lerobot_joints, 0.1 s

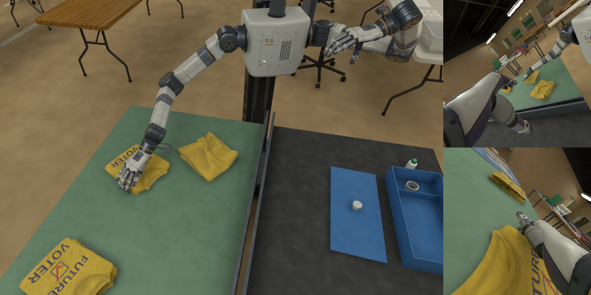R joints 5 55 -1 77 16 -45 50, 542 -674 801, 21 -20 -96, 69 -66 29, 0, tips 56 104 75, 21 109 123, 4 105 125, -13 110 121, -35 110 99. L joints 92 49 -51 97 132 -79 -30, 451 121 1270, -1 -39 -92, 3 92 -39, 96, tips 15 12 123, 21 -104 125, 4 -107 126, -12 -107 122, -28 -105 102. Torso joints 680. Camera 1330 -413 1769, -70 9 -71, 13 99 0
{"right_j1.pos": 5.3, "right_j2.pos": 55.0, "right_j3.pos": -1.0, "right_j4.pos": 76.5, "right_j5.pos": 16.3, "right_j6.pos": -44.9, "right_j7.pos": 50.5, "right_grip.pos": 0, "right_thumb_x.pos": 55.7, "right_thumb_y.pos": 103.7, "right_thumb_z.pos": 74.5, "right_index_x.pos": 21.5, "right_index_y.pos": 109.4, "right_index_z.pos": 122.8, "right_middle_x.pos": 4.2, "right_middle_y.pos": 105.3, "right_middle_z.pos": 125.2, "right_ring_x.pos": -12.6, "right_ring_y.pos": 110.2, "right_ring_z.pos": 121.0, "right_little_x.pos": -34.5, "right_little_y.pos": 109.7, "right_little_z.pos": 98.5, "left_j1.pos": 91.9, "left_j2.pos": 48.9, "left_j3.pos": -50.8, "left_j4.pos": 97.5, "left_j5.pos": 132.1, "left_j6.pos": -79.2, "left_j7.pos": -30.1, "left_grip.pos": 100, "left_thumb_x.pos": 15.0, "left_thumb_y.pos": 12.1, "left_thumb_z.pos": 122.8, "left_index_x.pos": 20.8, "left_index_y.pos": -104.1, "left_index_z.pos": 124.8, "left_middle_x.pos": 4.1, "left_middle_y.pos": -106.5, "left_middle_z.pos": 125.6, "left_ring_x.pos": -12.3, "left_ring_y.pos": -107.0, "left_ring_z.pos": 121.9, "left_little_x.pos": -28.0, "left_little_y.pos": -104.5, "left_little_z.pos": 102.1, "t1.pos": 680.0}

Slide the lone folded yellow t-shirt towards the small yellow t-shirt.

{"right_j1.pos": 5.1, "right_j2.pos": 55.0, "right_j3.pos": -0.8, "right_j4.pos": 76.7, "right_j5.pos": 16.3, "right_j6.pos": -45.0, "right_j7.pos": 50.5, "right_grip.pos": 0, "right_thumb_x.pos": 56.1, "right_thumb_y.pos": 103.7, "right_thumb_z.pos": 74.5, "right_index_x.pos": 21.4, "right_index_y.pos": 108.6, "right_index_z.pos": 123.5, "right_middle_x.pos": 4.3, "right_middle_y.pos": 104.9, "right_middle_z.pos": 124.9, "right_ring_x.pos": -12.6, "right_ring_y.pos": 110.0, "right_ring_z.pos": 121.0, "right_little_x.pos": -34.7, "right_little_y.pos": 110.7, "right_little_z.pos": 97.4, "left_j1.pos": 91.9, "left_j2.pos": 48.9, "left_j3.pos": -50.8, "left_j4.pos": 97.5, "left_j5.pos": 132.1, "left_j6.pos": -79.2, "left_j7.pos": -30.1, "left_grip.pos": 100, "left_thumb_x.pos": 15.1, "left_thumb_y.pos": 12.0, "left_thumb_z.pos": 123.3, "left_index_x.pos": 20.8, "left_index_y.pos": -105.6, "left_index_z.pos": 123.8, "left_middle_x.pos": 4.1, "left_middle_y.pos": -106.5, "left_middle_z.pos": 125.6, "left_ring_x.pos": -12.4, "left_ring_y.pos": -107.0, "left_ring_z.pos": 121.9, "left_little_x.pos": -27.9, "left_little_y.pos": -104.0, "left_little_z.pos": 102.1, "t1.pos": 680.0}
